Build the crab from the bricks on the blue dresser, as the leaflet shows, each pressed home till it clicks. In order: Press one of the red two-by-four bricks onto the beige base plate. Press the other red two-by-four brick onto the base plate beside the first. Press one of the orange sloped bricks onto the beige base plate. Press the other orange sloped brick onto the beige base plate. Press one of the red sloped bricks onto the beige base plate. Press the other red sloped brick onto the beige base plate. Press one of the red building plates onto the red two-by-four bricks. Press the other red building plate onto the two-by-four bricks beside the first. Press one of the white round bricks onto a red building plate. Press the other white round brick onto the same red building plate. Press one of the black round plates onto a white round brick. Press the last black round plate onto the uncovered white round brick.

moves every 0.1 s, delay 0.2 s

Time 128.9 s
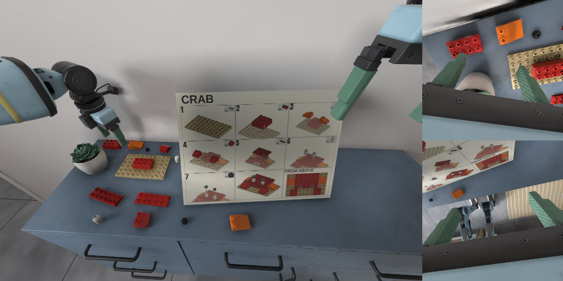C544 R563536300499600500600501494110e620512258 L414594352502600505590500456082e382533279

L485508510501480500500e504500503
L493505505501490500500
hold
hold
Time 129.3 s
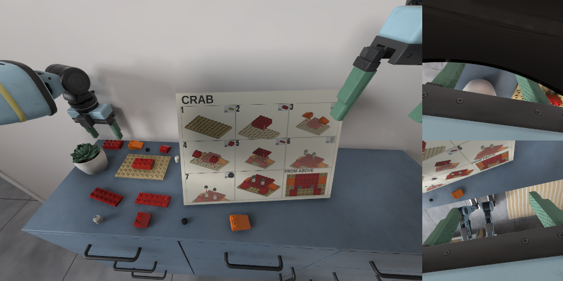C544 R563536300499600500600501494110e620512258 L404598358500600507600500493082e383534281

hold
L500510501
L500519502
L500521501
L501517501
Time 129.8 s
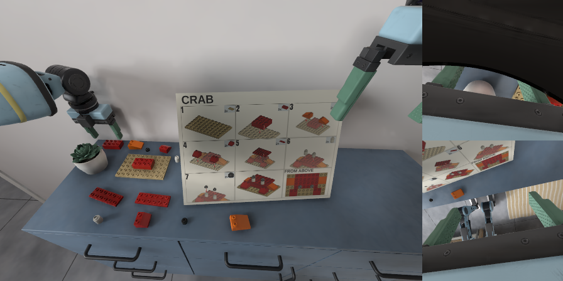C544 R563536300499600500600501494110e620512259 L404600358500600507600500494082e384536281

L500512500
L500509500
L500505500
L500502500
